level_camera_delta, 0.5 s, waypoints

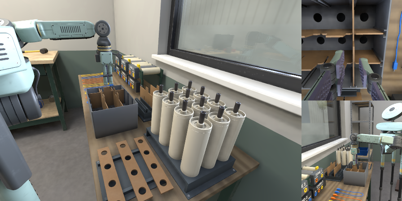R -220 248 725, 0 100 0, -43 0 90, 24. Base. Camera 403, 2 44 90, 100 -5 0

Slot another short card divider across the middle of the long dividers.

R576494512499567500500 B500500500
